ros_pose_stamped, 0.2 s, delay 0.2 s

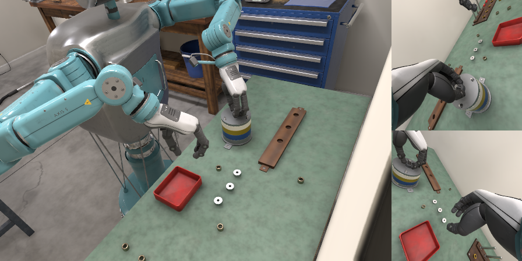R 475 -330 169, 0 0 -100, 96 27 0, 28, tips 15 25 124, 24 68 126, 6 68 126. L 512 -79 103, 1 0 -100, -74 67 0, 14, tips 15 -33 124, 24 -61 125, 6 -62 125. Base. Camera 722 -700 606, -38 66 -65, 91 39 -14
right_pose: {position: {x: 0.4751, y: -0.3300, z: 0.1686}, orientation: {x: -0.606, y: -0.796, z: 0.001, w: 0.001}}
right_gripper: {position: 0.0280}
right_thumb: {thumb_x: 0.0149, thumb_y: 0.0252, thumb_z: 0.1243}
right_index: {index_x: 0.0240, index_y: 0.0683, index_z: 0.1258}
right_middle: {middle_x: 0.0062, middle_y: 0.0683, middle_z: 0.1255}
left_pose: {position: {x: 0.5125, y: -0.0793, z: 0.1033}, orientation: {x: -0.407, y: 0.913, z: 0.000, w: 0.003}}
left_gripper: {position: 0.0136}
left_thumb: {thumb_x: 0.0148, thumb_y: -0.0327, thumb_z: 0.1241}
left_index: {index_x: 0.0237, index_y: -0.0610, index_z: 0.1252}
left_middle: {middle_x: 0.0058, middle_y: -0.0615, middle_z: 0.1249}
base: {forward: 0.0000, left: 0.0000, turn_left: 0.000}

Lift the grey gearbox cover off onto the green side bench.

right_pose: {position: {x: 0.4752, y: -0.3300, z: 0.1686}, orientation: {x: -0.606, y: -0.796, z: 0.001, w: 0.001}}
right_gripper: {position: 0.0286}
right_thumb: {thumb_x: 0.0150, thumb_y: 0.0244, thumb_z: 0.1244}
right_middle: {middle_x: 0.0062, middle_y: 0.0688, middle_z: 0.1255}
left_pose: {position: {x: 0.5125, y: -0.0792, z: 0.1290}, orientation: {x: -0.407, y: 0.913, z: 0.000, w: 0.003}}
left_gripper: {position: 0.0000}
left_thumb: {thumb_x: 0.0179, thumb_y: -0.0548, thumb_z: 0.1156}
left_index: {index_x: 0.0217, index_y: -0.0501, index_z: 0.1213}
left_middle: {middle_x: 0.0056, middle_y: -0.0518, middle_z: 0.1210}
base: {forward: -0.0001, left: -0.0002, turn_left: 0.000}
